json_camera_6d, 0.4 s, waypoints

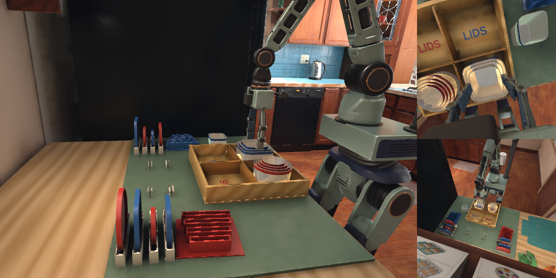R 165 3 966, -5 95 32, -21 -32 92, 82. Base. Camera 408, 4 -95 -32
{"arm": {"position": [0.165, 0.003, 0.966], "rotation": [-0.976, 0.022, -0.215, -0.211, -0.324, 0.922], "gripper": 0.082}, "base": [0.000, 0.000, 0.000]}

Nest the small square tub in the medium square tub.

{"arm": {"position": [0.165, 0.003, 0.966], "rotation": [-0.976, 0.022, -0.215, -0.211, -0.324, 0.922], "gripper": 0.097}, "base": [0.000, 0.000, 0.000]}
